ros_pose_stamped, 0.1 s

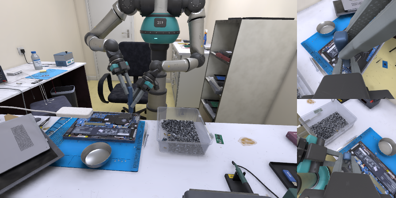R 354 -134 178, 40 41 -82, 70 -71 -1, 19. L 354 -127 107, 50 -51 -70, -71 -71 0, 19. Camera 992 -1 472, -89 -6 -46, -7 100 1
right_pose: {position: {x: 0.3536, y: -0.1336, z: 0.1776}, orientation: {x: -0.882, y: -0.362, z: -0.276, w: 0.118}}
right_gripper: {position: 0.0191}
left_pose: {position: {x: 0.3544, y: -0.1272, z: 0.1073}, orientation: {x: 0.851, y: -0.353, z: 0.358, w: 0.150}}
left_gripper: {position: 0.0192}

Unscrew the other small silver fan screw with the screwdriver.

right_pose: {position: {x: 0.3535, y: -0.1339, z: 0.1779}, orientation: {x: -0.883, y: -0.363, z: -0.275, w: 0.117}}
right_gripper: {position: 0.0013}
left_pose: {position: {x: 0.3544, y: -0.1269, z: 0.1073}, orientation: {x: 0.851, y: -0.352, z: 0.360, w: 0.150}}
left_gripper: {position: 0.0002}
